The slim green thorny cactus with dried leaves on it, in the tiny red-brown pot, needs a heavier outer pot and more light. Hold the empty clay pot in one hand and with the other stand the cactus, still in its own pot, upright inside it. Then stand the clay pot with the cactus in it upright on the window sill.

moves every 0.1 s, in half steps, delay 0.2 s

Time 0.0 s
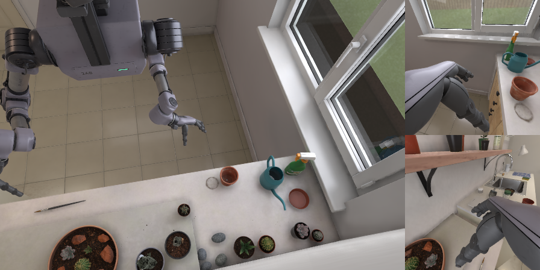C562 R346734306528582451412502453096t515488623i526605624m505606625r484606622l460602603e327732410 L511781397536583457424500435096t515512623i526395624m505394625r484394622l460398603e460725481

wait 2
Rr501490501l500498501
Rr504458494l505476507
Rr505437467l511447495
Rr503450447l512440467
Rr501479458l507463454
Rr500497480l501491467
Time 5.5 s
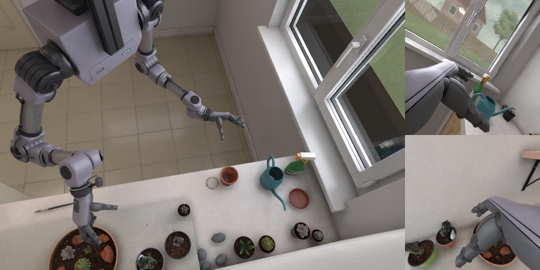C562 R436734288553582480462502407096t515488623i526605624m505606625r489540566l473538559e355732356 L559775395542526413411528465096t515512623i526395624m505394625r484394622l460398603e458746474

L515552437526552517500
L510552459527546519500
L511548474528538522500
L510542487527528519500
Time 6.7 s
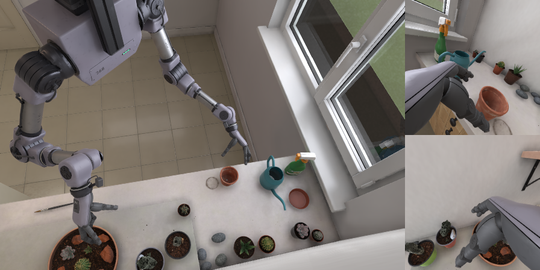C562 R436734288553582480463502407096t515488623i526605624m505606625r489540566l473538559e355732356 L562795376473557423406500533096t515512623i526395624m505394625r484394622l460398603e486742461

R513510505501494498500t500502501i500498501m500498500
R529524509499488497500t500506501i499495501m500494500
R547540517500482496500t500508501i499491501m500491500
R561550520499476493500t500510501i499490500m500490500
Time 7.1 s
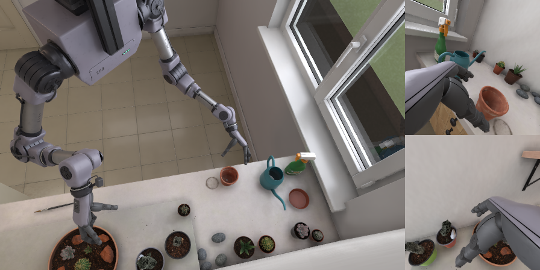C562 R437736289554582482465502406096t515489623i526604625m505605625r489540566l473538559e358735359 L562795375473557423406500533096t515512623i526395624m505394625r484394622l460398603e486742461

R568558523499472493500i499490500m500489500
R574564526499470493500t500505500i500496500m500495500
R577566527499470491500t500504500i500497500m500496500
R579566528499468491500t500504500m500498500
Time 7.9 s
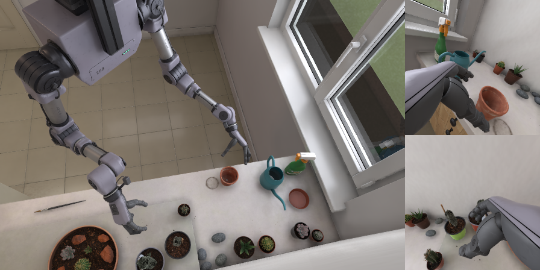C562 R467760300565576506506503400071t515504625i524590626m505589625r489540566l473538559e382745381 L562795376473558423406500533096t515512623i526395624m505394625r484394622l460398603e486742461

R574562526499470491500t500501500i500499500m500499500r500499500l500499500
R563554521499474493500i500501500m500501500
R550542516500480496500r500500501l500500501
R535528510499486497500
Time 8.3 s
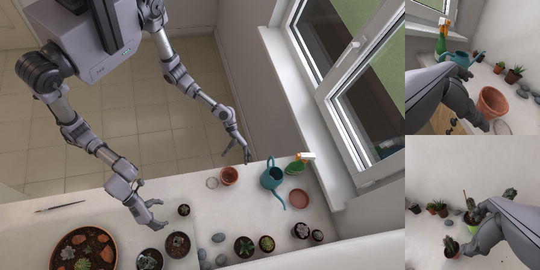C562 R483773306567572519527501404067t515506625i524588626m505587625r489540565l473537559e391746382 L562795376473558423406500533096t515512623i526395624m505394625r484394622l460398603e486742461

R517516505
R504506502501498498500
hold
R498500499
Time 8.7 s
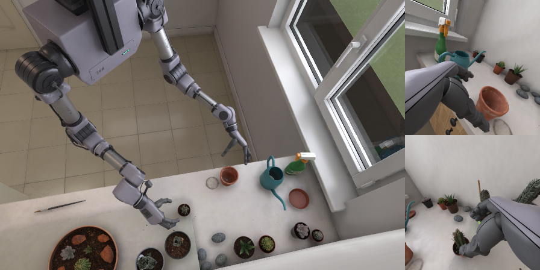C562 R489778308566571524535500406070t515505625i524589626m505589625r489540566l473537560e395746381 L562795376473558423406500533096t515512623i526395624m505394625r484394622l460398603e486742461

R502500501t500501500i500499500m500498500 L499502497
R509510506t500504500i500495500m500495500 L495510487
R518522509499498502500t500508500i499492500m500492500 L489520469
R529532514t500510500i499490500m500490500 L483532452
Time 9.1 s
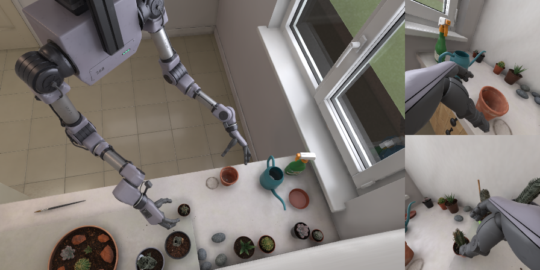C562 R489778308566570525535500406069t515505625i524589626m505589625r489540566l473538560e394746381 L562796375473558423406500533096t515512623i526395624m505394625r484394622l460398603e486742461

R535538514t500509500i500495500m500495500 L479540440
R531536513t500503500i500495500m500495500 L480540444
R527528509t500503500i500495500m500496500 L482532454
R520522508t500503500i500495500m500495500 L486526466
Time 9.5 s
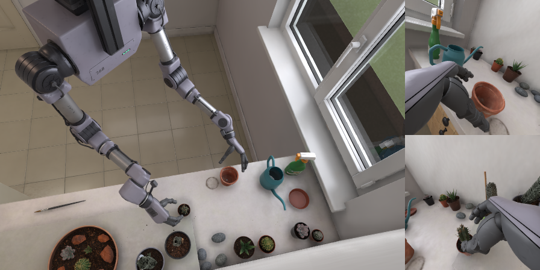C562 R495785311566571525536500407049t515515625i523579626m505579625r489540566l473538560e400745383 L559802366473557423406500533096t515512623i526395624m505394625r484394622l460398603e487740452

R515518506t500504500i500496500m500496500 L491518475500500500500
R509512504t500501500i500499500m500499500 L497510486
Rt500505499i500496499m500497499r500500499l500500499
Rt500507499i500495499m500496499r500500497l500500497
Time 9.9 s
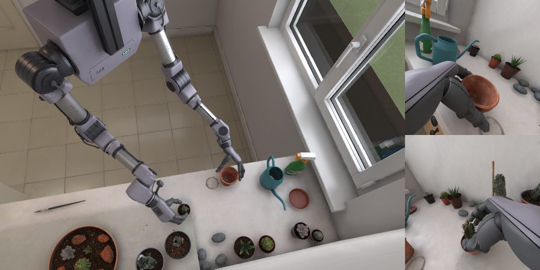C562 R500790313566571525536500407040t515519625i523574626m505573625r489540566l473538560e405745383 L556808358473557422406500533096t515512623i526394624m505394625r484394622l460398603e491736444

Rt500505499 Lt500499501i500502501m500502500r500502500l500501501
Rt500499501i500501501m500500501r500500501l500500501 Lt500496501i500505501m500505500r500505500l501503502
Rt500501501i500498501m500498501 Lt500496501m500505500
Rt500503500i500496500m500496500 Lt500496501i500505500m500505500r500505500l501503501
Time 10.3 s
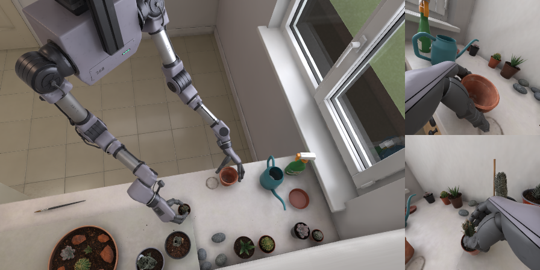C562 R500790313566571525536500407031t515524624i523570625m505570624r489540563l473538557e405745383 L556808358473557423406500533096t515512623i526395625m505394625r484394622l460398603e491736444

Rt500506500i499494500m500495500r500500501 Lt500494500i500505500m500505500r500505500l501504502
Rt500506500i499494500m500495500 Li500505500m500505500r500505500l501505502
Ri500495500m500495500 Lt500495500i500505500m500505500r500505500l501505502
Rt500505500i499494500m500495500 Lt500495500i500505500m500505500r500505500l501503501
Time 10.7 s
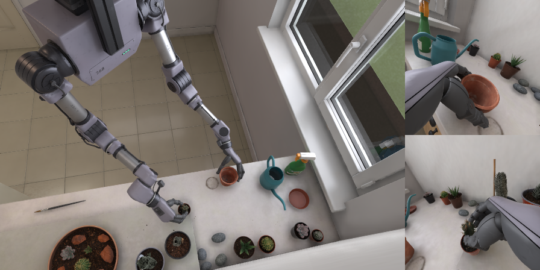C562 R500790313566571525536500407025t515526624i522567625m505566625r489540566l473538560e405745383 L556808358473557423406500533089t515506625i525402625m505401625r485401622l462404606e491736444

Rt500505500i499494500m500495500 Lt500494500i500505500m500505500r500505500l500502501
Rt500501500i500496500m500495500 Lt500499500i500499500m500505500r500505500l501504501
Rt500503499i500497499m500499499 Li500499500m500505500r500505500l502507501
Rt501508497i500496498m500498498r500500498l500500498 Lt500498500i500502500m500500501r500505500
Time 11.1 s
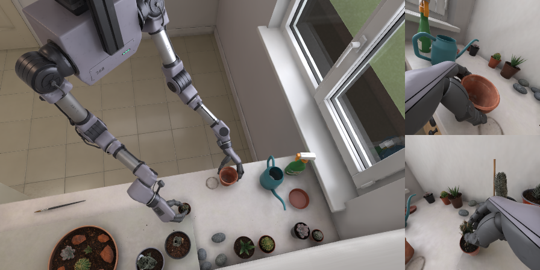C562 R500790313566571525536500407015t515531625i522561626m505561626r489540566l473538560e405745383 L556808358473557423406500533079t515501624i525407625m505407625r485407622l463409608e491736444

Rt501510497r500500497 Lt500484501i499508501m500502500l500501500
Ri500495498m500497499r500500497l500500497 Lt501472500i499514501m500505500
Rr500500497 Lt502464497i499519500m500510499
Rr500500497l500500498
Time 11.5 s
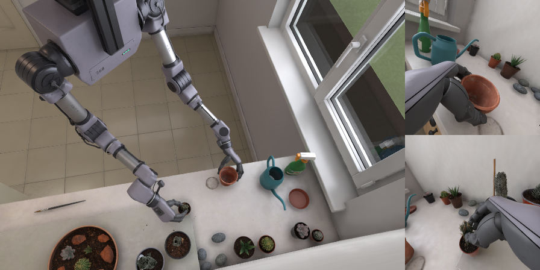C562 R500790313566571525536500407014t515532624i522561626m505560625r489540564l473538558e405745383 L556808358473557423406500533076t515499624i525407625m505409626r486413622l464415609e491736444

Rr500500497l500500498
Lt503468497i498520500m500511499
Rr500501498l500500498
R500498500 L498500499
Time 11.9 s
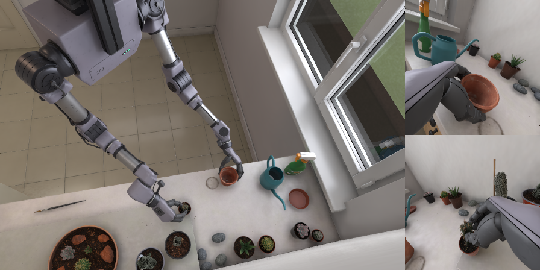C562 R500790313566571525536500407013t515532624i522560625m505560625r489540560l473538555e405745383 L556808358473557423406500533074t514497625i525407625m505409626r486414622l464414609e491736444

R500484500500498500500 L496492498500504500500
R501466498500494500500r500501499l500501499 L497482497500506500500
R503442497500488500500 L497468492500510500500
R504424495500484500500 L495460487500512500500
R503406497500480500500 L487450479498514499500t505468497
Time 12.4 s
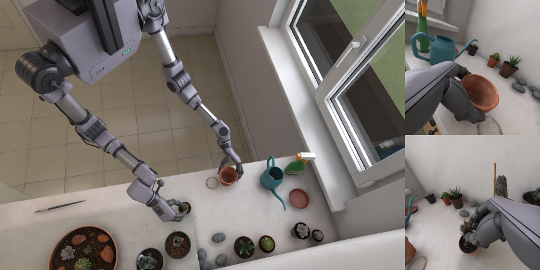C562 R500786313565571527538500408013t514532624i522560625m505560625r488541558l473538553e405745382 L555806358471557424407500536074t513497625i525407625m505408626r486414622l464414609e490737445

R503398499501478498500t502508498l500501499 L480448470498518499500
R501394503501476498500 L472450463500520500500
R497394507500476500500 L471456456500522500500
R492394514500476500500 L465466453500524500500
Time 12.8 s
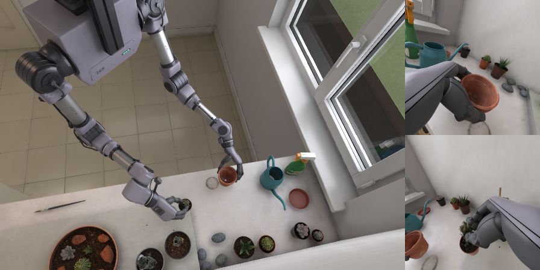C562 R500766313561571536551500414013t515532624i522560625m505559625r488542558l473539552e404744376 L551796353462557427411500546074t514497625i525407625m505409626r486414622l464414609e487737443

R490400520502476501500 L467472454500526500500
R497408518502472501500 L461476447500526500500
R509428510500468500500 L459478442498524499500
R537470489501466498500 L457482441500524500500
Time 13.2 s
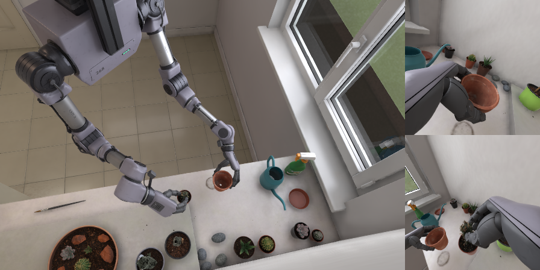C562 R498745317553571545565500424013t515532624i522560625m505559625r488542558l472539552e406743367 L543789344450558435421500561074t514497625i525407625m505409626r486414622l464414609e489734436

R564512470503468499500 L458484444500522500500
R572536460503474499500 L466486452500518500500t505468497
R565542462500480500500 L470490462499514502500
R550538468500486500500 L476492473500512500500
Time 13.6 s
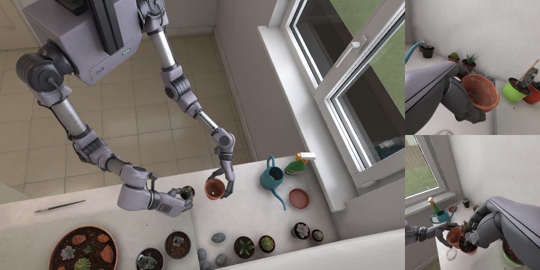C562 R507741314542571557581500441013t515532624i522560625m505559625r488542558l472539552e415737354 L534786332440558444432500573074t514497625i525407625m505409626r486414622l464414609e492728427

R537526478498490499500 L485492479500508500500
R517516490 L494496489500504500500
hold
R500502500
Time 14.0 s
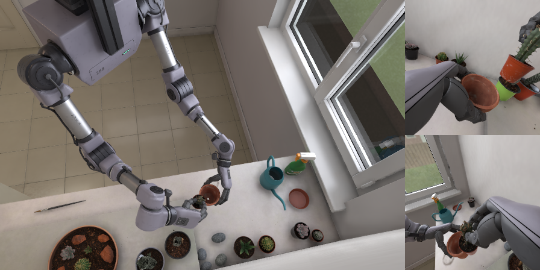C562 R516747309536571561586500449013t515532624i522560625m505559625r488542558l472539552e422732349 L530784327436557448437500578074t515497625i525407625m505409626r486414622l464414609e493724423

hold
hold
hold
R514500514501498503500
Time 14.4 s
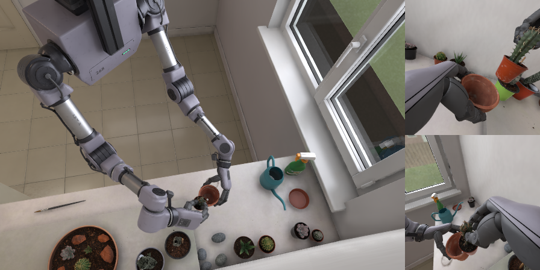C562 R516748308536571560586500449013t515532624i522560625m505559625r488542558l472539552e423732349 L529784326436557449438500578074t515497625i525407625m505409626r486414622l464414609e494724423

R529502529500496504500
R546506547498494506500
R550516553498494506500
R544538546498494506500
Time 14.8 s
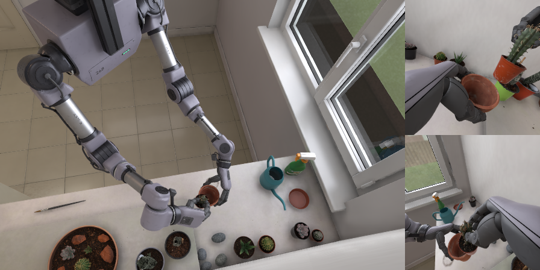C562 R520749312533572561587501451013t515532624i522560625m505559625r488542558l472539552e429731353 L530784326436557449438500578074t515497625i525407625m505409626r486414622l464414609e494724423

R530562532498496504500 L500498500
R516576515
R506580507
R502562501
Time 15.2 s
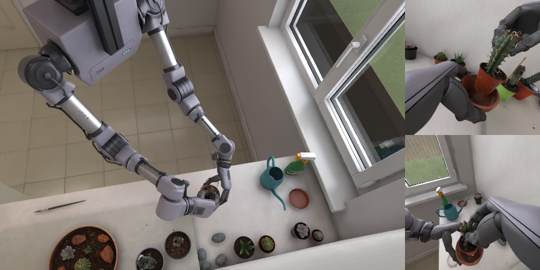C562 R528758321529573561589504454013t515532624i522560625m505559625r488542558l472539552e434730358 L529784326436557449438500578074t515497625i525407625m505409626r486414622l464414609e494724423

R501546498
R501532498
R501520498
R500512500
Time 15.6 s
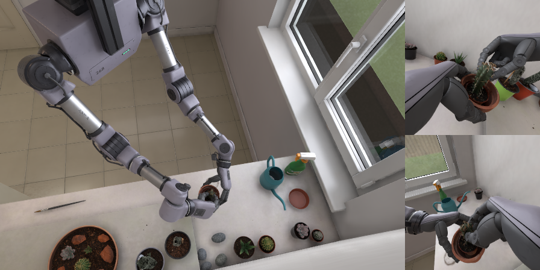C562 R528771321529573562589504454013t515532624i522560625m505559625r488542558l472539552e434730358 L529784326436557449438500578074t515497625i525407625m505409626r486414622l464414609e493724423

hold
hold
hold
Rt500506499i500496499m500499500
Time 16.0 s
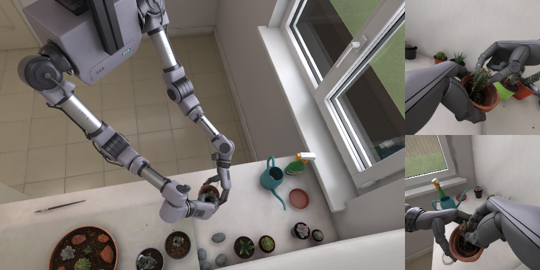C562 R529773321529573561589503454013t515532624i522560625m505559625r488542558l472539552e434730358 L529784327436557449438500578074t515497625i525407625m505409626r486414622l464414609e494724423

Rt500502500i500499500
Rt500499500i500501500m500501500
hold
Rt500499500i500501500m500502500
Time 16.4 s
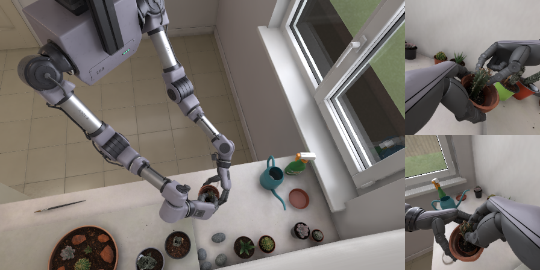C562 R528773321529574561589503454014t515532625i522561626m505559625r488542558l472539552e434730358 L529784326436557449438500578074t515497625i525407625m505409626r486414622l464414609e494724423

Rt500499500i500501500m500502500
Rt500497500i500503500m500503500
Rt500495500i501505500m500506500r500499502l500499502
Rt500496500r500499505l500499504
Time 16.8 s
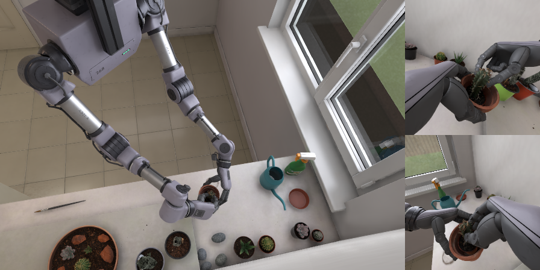C562 R528773321529574561589504454018t515530625i522563626m505562625r488542558l472539552e434730358 L529784326436557449438500578074t515497625i525407625m505409626r486414622l464414609e494724423

Rt500498500r500499506l500499505
Rr500499505l500499505
hold
R499498497i500501500m500501501r500500502
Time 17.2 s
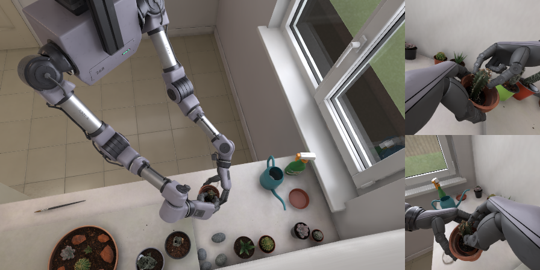C562 R528773321529574561589504454026t515526624i522567626m505567625r489540564l473538557e434730358 L529784326436557449438500578074t515497625i525407625m505409626r486414622l464414609e494724423

R496486490t500496500i500504500m500505501l500500501
R489472478t500493500i501508500m500508500
R478456463t500490500i501510500m500510500
R465448458t500489500i501511500m500511500 L502498501
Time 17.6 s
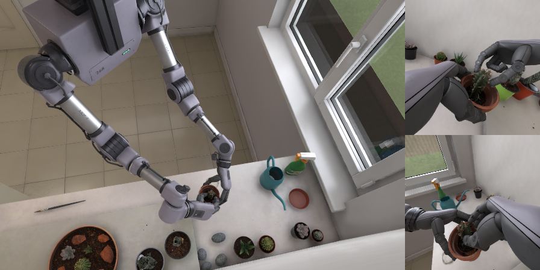C562 R527770319529574561589503454034t515522625i523571626m505572626r489540566l473538559e433730357 L529784327436557449438500578074t515497625i525407625m505409626r486414622l464414609e494724423

R448452464500506500500t500488500i501511500m500511500 L506494511500498500500
R433464479501516498500t500488500i501511500m500511500 L511486526500494500500
R419478497501524498500 L516480545500492500500
R406488509501530498500 L520474558499490502500
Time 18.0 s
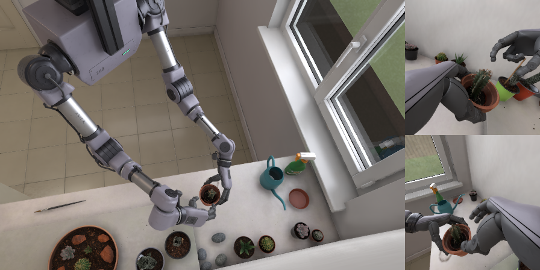C562 R519761312531574560587503451059t515510625i524584626m505584626r489540566l473538559e428731353 L531783328437557448437500577074t515497625i525407625m505409626r486414622l464414609e493725424

R399492515502534496500 L528466570500488500500
R396494518502534496500 L530464579500486500500
R392496516501534498500 L537464590500486500500
R394496517501532498500 L538466593499486502500
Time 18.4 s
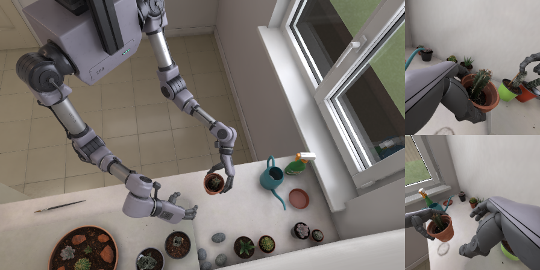C562 R497758314547573550572501431070t515504625i524589626m505589626r489540566l473538559e402743364 L536777343442558442430500571074t515497625i525407625m505409626r486414622l464414609e484736437

R394494517502532496500 L540468594499486502500
R394494517502532496500 L538472593498484499500
R403496516501530498500 L536476592498480499500
R415496513501526498500 L537478590499472502500
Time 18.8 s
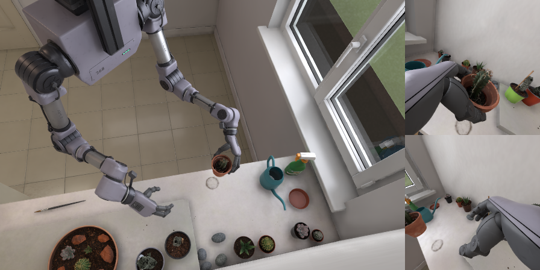C562 R475757317559572538554501416070t515504625i524589626m505589626r489540566l473538559e375744373 L544770363449558436422500563074t515497625i525407625m505409626r486414622l464414609e482742454

R433496511501520498500 L537480595499468502500
R456498508501514498500 L534482596499466502500
R479498504 L537484595498466499500
L537484595498466499500
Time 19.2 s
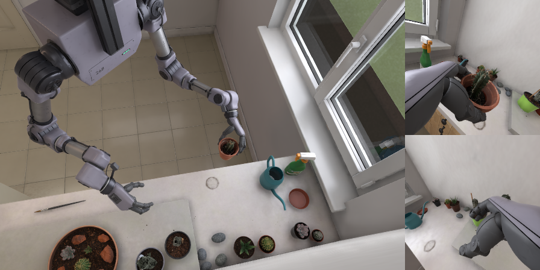C562 R461756319564571529540500408070t515504625i524589626m505589626r489540566l473538559e358739379 L552766382463557426410499544074t515497625i525407625m505409626r486414622l464414609e479744473

R500500500500502500500 L537486595500468500500
L537488595500468500500
L538492593500470500500
L534492592497472501500
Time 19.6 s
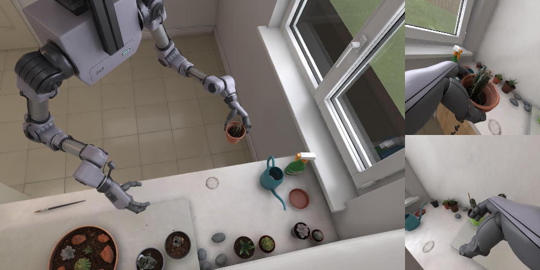C562 R460756319565571528539500408070t515504625i524589626m505589626r489540566l473538559e356738379 L559764399479557420403500525074t515497625i525407625m505409626r486414622l464414609e477743488

L529492577497476501500
L524494564500480500500
L518498546500484500500
L514498534500488500500
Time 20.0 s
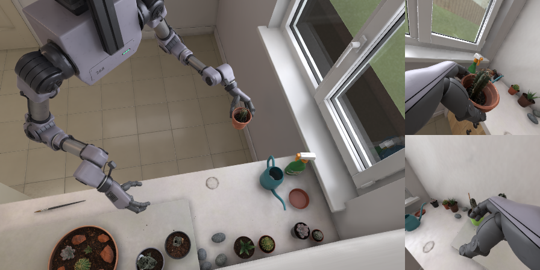C562 R460756319565571528539500408070t515504625i524589626m505589626r489540566l473538559e357738380 L567762419496556417400499504074t515497625i525407625m505409626r486414622l464414609e477736508

L508498516
L504498506
hold
hold
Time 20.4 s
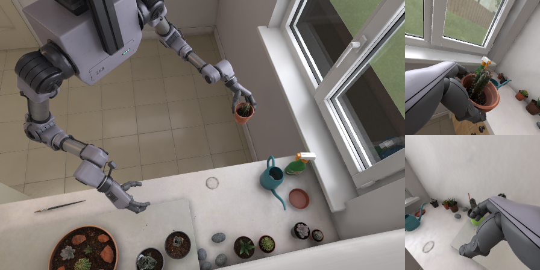C562 R460756319565571527539500408070t515504625i524589626m505589626r489540566l473538559e357738380 L569762423500556417400499499074t515497625i525407625m505409626r486414622l464414609e478734511

B501500501
B506504507
B516510519
R504500500 B527518534
B537525547
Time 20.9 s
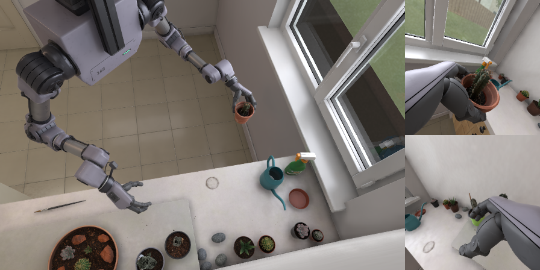C562 R463756319565571528540500408070t515504625i524589626m505589626r489540566l473538559e358738379 L570762425501556417400499498074t515497625i525407625m505409626r486414622l464414609e478734512

B545531557
B551535565
B554537569
B552536566
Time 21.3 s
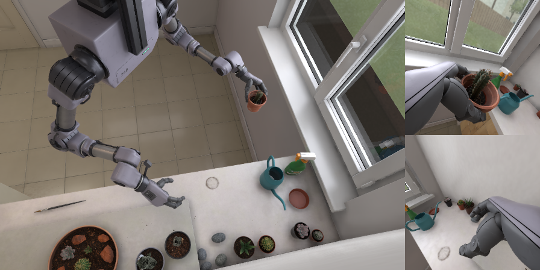C562 R505756327559571539555500416070t515504625i524589626m505589626r489540566l473538559e393738368 L593762450515556419402499481074t515497625i525407625m505409626r486414622l464414609e487734520

B549534563
B543530556
B536525547
B526517534
